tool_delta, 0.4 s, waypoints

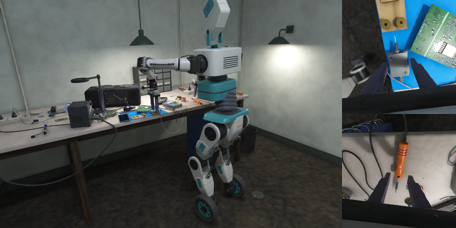R 222 489 2022, -14 92 36, -94 0 -35, 46. L -151 532 1742, 0 100 1, -51 0 86, 62. Base. Camera 566, -1 31 95, 100 4 0

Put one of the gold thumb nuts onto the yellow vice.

L510499473500501478471 B500500500
